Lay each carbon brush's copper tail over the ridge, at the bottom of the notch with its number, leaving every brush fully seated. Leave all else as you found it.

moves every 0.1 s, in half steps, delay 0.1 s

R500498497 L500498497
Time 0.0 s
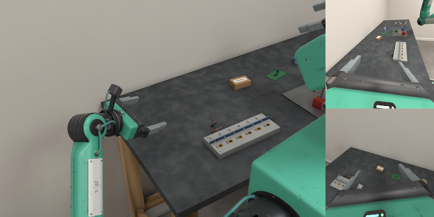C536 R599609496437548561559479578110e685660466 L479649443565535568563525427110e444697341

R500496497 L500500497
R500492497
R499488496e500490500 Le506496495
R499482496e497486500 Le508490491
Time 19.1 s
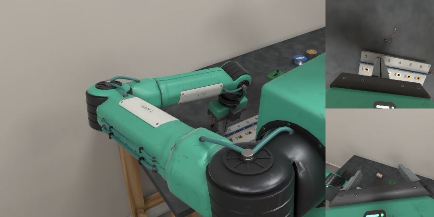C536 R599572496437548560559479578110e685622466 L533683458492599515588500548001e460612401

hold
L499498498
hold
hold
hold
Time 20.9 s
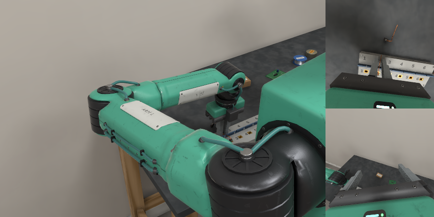C536 R599572496437548560559479578110e685622466 L533686458496600506589501546014e461615401

hold
hold
L499482496
L499468493504500502500
L503472479519500510500
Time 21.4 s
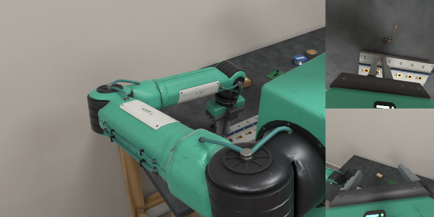C536 R599572496437548560559479578110e685622466 L533684458496600506589500546014e461614401

L506484461534498518500
L508492451542500522500
L506498455539500522500
L505506472524500513500e509498508
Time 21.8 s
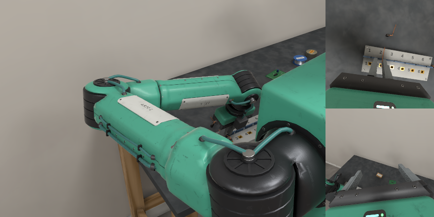C536 R599571496436548560559479578110e685622466 L535681451483594531589501546014e459610401

L504512489e507502505
L500512497
L499508498
hold
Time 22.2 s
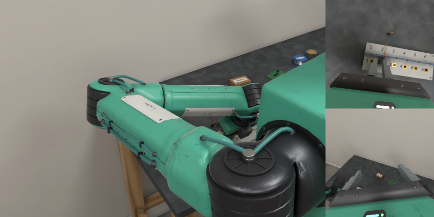C536 R599572496437548560559479578110e685622466 L535683449479591537588501547014e460610402

hold
L500496497
L499490498
L495490507
L492494512
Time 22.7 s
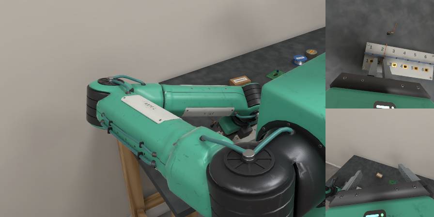C536 R599572496437548560559479578110e685622466 L535683449480591537589501547014e460610402

L494500508
L495504504
L498504501
L499504498
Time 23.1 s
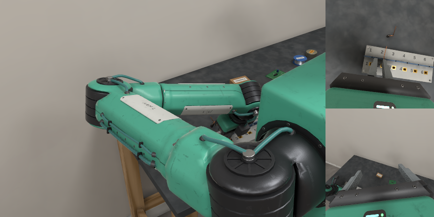C536 R599572496437548560559479578110e685622466 L534683451480591537589501547014e460610401

hold
hold
hold
L500486500498500501500
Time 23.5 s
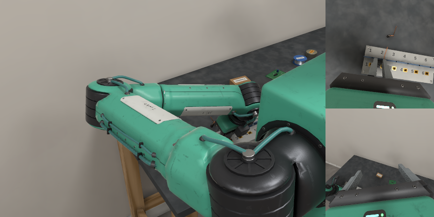C536 R599572496437548560559479578110e685622466 L534684451480591537589501547014e460611401

L499476508494502505500
L499480527482508516500
L498492547468514524500
L498498557464516528500
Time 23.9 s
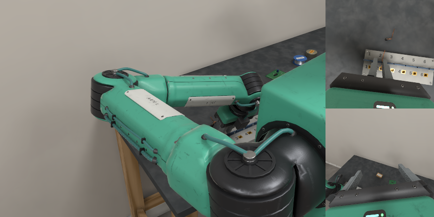C536 R599571496437548561559479578110e685622466 L533680455474592529590513542014e463607404

L497498558463516531500
L496496554466516531500
L496494548469514529500
L498494528481508518500
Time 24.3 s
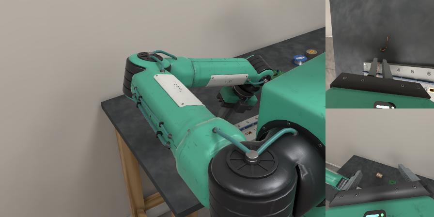C536 R599572496437548560559479578110e685622466 L533680468455589508588542524014e481603414

L498496510494504508500
L497496500
hold
hold
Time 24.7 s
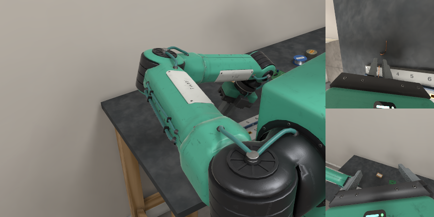C536 R599571496437548560559479578110e685622466 L533680471450587503585548519014e488602417

hold
hold
hold
hold
L493512498
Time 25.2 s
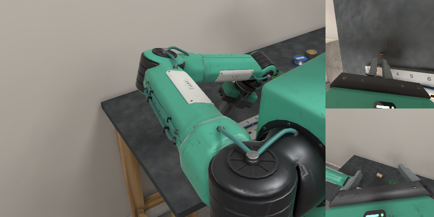C536 R599572496437548560559479578110e685622466 L533680471450587504585548519014e488602417

L486526499
L483530499498500501500
L484526500
L489520499
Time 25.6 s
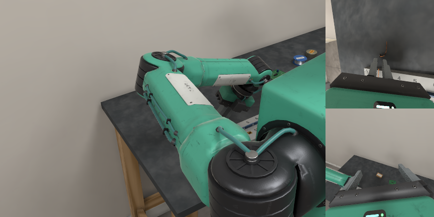C536 R599572496437548560559479578110e685622466 L530684471450586503585549519014e488605417

L490514498
L493510498
L495506497
L497502497
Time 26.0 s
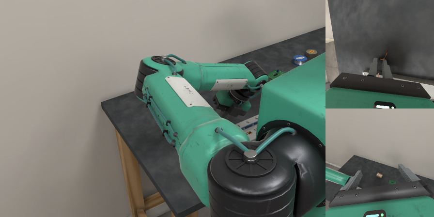C536 R599572496437548560559479578110e685622466 L528688472450586503585549519014e487607416

hold
L500498497500500500495
hold
L499498498500500500497
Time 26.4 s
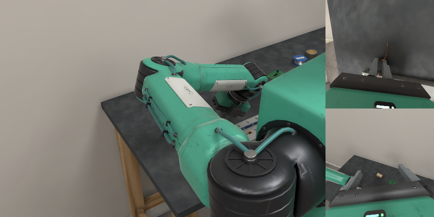C536 R599572496437548560559479578110e685622466 L528689471450586503585549519009e487607416

hold
L500498497500500500497
hold
hold
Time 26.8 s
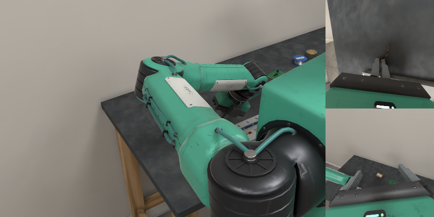C536 R599572496437548560559479578110e685622466 L528689472450586503585549518005e487607416

L500498497502500499504
hold
hold
hold
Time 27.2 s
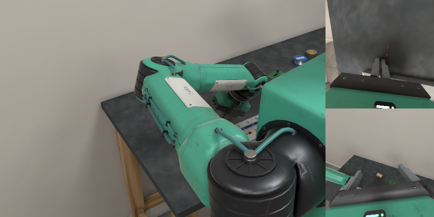C536 R599572496437548560559479578110e685622466 L528689472450587503585548519005e487607416

hold
L500476497
L503456497
L506452495500508497500
L511460488499518493500
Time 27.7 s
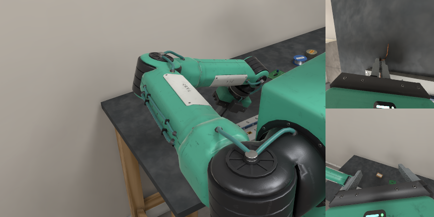C536 R599572496437548560559479578110e685622466 L529683472450587504586548518005e486605416

L514476483500534487500
L520490478500548482500
L522496476499554477500
L525496474496556477500
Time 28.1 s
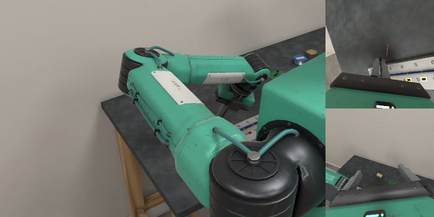C536 R599572496436548560559479578110e685622466 L532679468463591516592539492005e479600414

L524498472493556480500
L525498471493554480500
L525498471490554479500
L525498468487556482500
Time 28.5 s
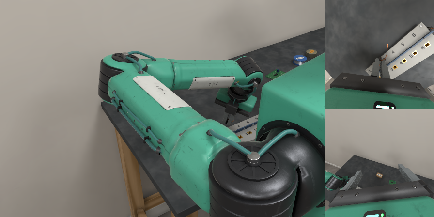C536 R599572496436548560559479578110e685622466 L538679463486597522585523453005e468600408

L523496465486556483500
L523496465484554485500
L520500468483550486500
L518504472485544489500
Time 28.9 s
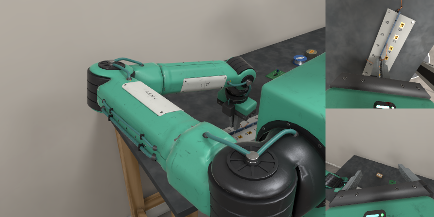C536 R599571496436548560559479578110e685622466 L543679456505599513561507421005e462601404

L510510481492528494500
L502514490
L499512496
L500506497
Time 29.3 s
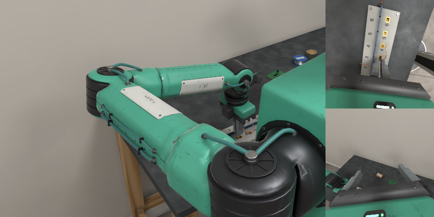C536 R599572496437548560559479578110e685622466 L545681453511599506547500412005e461604403

L500502497500500500500
hold
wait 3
L500502497498500501500
L499504496
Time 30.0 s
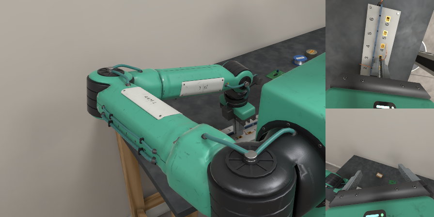C536 R599572496437548560559479578110e685622466 L545682453511599506547500412005e461605403

L499506496500502503500
L499506496
L500504497
L500504497
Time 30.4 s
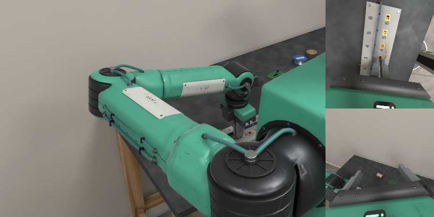C536 R599572496437548560559479578110e685622466 L545683452510599505546500411005e462606404

L500504497
L500506497
L500508497
L500506497
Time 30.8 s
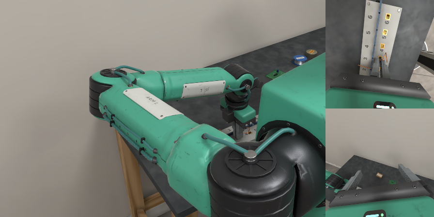C536 R599572496437548560559479578110e685622466 L545685452510599505546500411005e462606404

L500502497
hold
hold
L500498497500500500510
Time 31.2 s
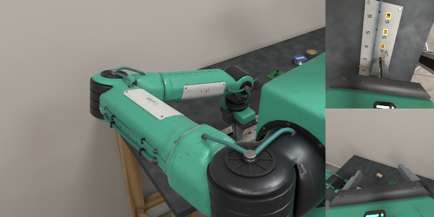C536 R599572496437548560559479578110e685622466 L545686452510599505546500411005e462607404

hold
hold
hold
hold
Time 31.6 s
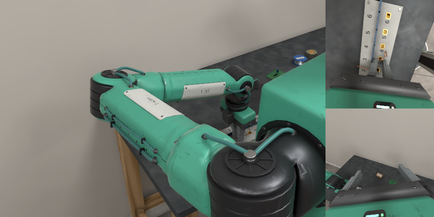C536 R599572496437548560559479578110e685622466 L545686452509599505546500411015e462607404

hold
L502480499500498500500e504486505
L509464498498494501500e506476508
L536472499495474507500e543480529
L560490499492458512500e569494541
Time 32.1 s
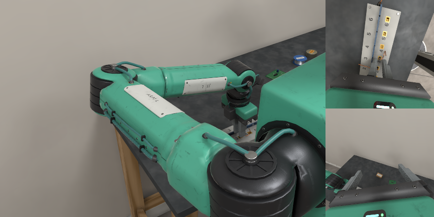C536 R599571496437548560559479578110e685622466 L547681453508600504550499413015e463604405

L548498501493468511500
L518498500498486504500
L500498497501496502500
L496498495
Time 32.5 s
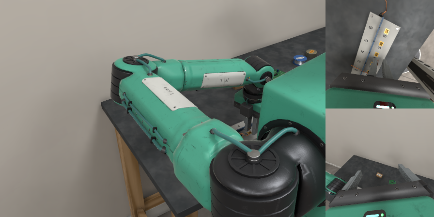C536 R600572496436548560559479578110e685622466 L555681453502600501566500425015e473603411

hold
hold
hold
hold
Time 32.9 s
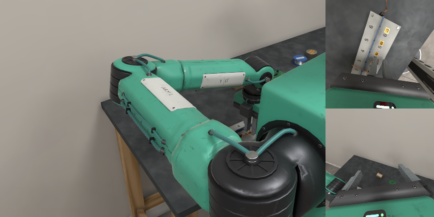C536 R599572496437548560559479578110e685622466 L554681453502600502566500425015e473603411

hold
L498496501500510500500
L498492504500520500500
L498490504
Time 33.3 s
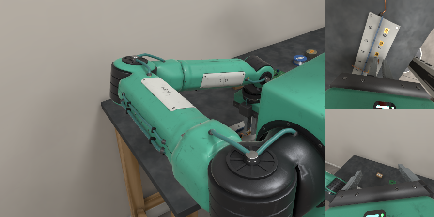C536 R599572496437548560559479578110e685622466 L554681454502600502562500421015e473603411

L498490501500506500500
L499492498
hold
hold
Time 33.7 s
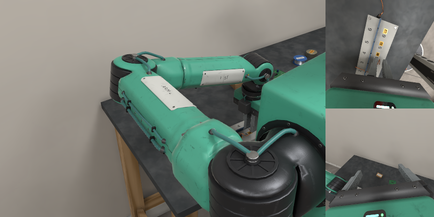C536 R599572496437548560559479578110e685622466 L554679454502600501558500418015e473602411

L500498497500500500497
L500498497500500500496
L500498497500500500497
hold
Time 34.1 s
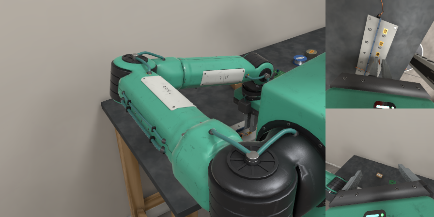C536 R599572496437548560559479578110e685622466 L554679454502600501558500418008e473602411

L500498497500500500497
hold
L500498497500500500497
hold
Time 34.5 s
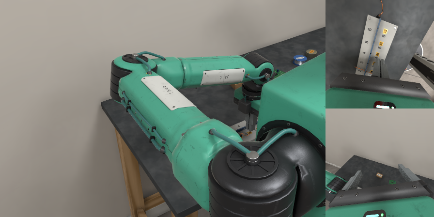C536 R599572496437548560559479578110e685622466 L554679454502600501558500418000e474602411

hold
L503500500
L508502504502498499500
L511504504
L510506502
